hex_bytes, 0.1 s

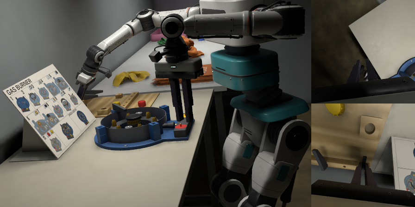R -432 535 2002, -49 87 10, -20 0 -98, 11. L 26 408 1249, 0 100 0, -83 0 56, 21. Base. Camera 587, -4 28 96, 99 14 0

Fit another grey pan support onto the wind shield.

7C87FF7B0800800800FF4800800800800800800D6A800800800
